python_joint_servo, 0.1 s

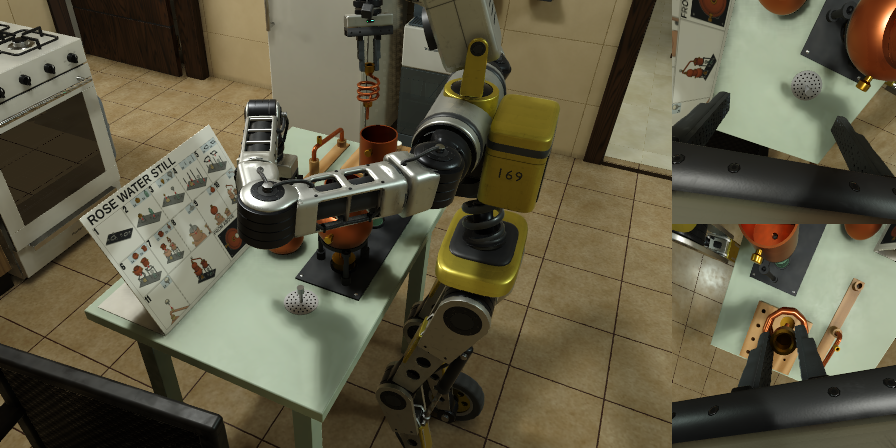R joints 112 66 -83 112 -56 106 -67, 334 -248 372, -13 21 -97, 85 53 0, 25. L joints 97 54 -92 119 -84 92 -17, 381 200 233, 0 1 -100, -99 -14 0, 110. Torso joints 455. Base. Camera -114 1033 945, 30 -72 -62, -92 -39 0
right.servo_j([1.950, 1.152, -1.442, 1.961, -0.977, 1.851, -1.168])
right.gripper.move(0.025)
left.servo_j([1.701, 0.941, -1.608, 2.072, -1.473, 1.599, -0.303])
left.gripper.move(0.110)
torso.move(0.455)
base.move(0.000, 0.000, 0.000)

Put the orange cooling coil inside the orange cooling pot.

right.servo_j([2.008, 1.057, -1.392, 1.986, -0.880, 1.846, -1.008])
right.gripper.move(0.013)
left.servo_j([1.700, 0.941, -1.608, 2.073, -1.473, 1.598, -0.303])
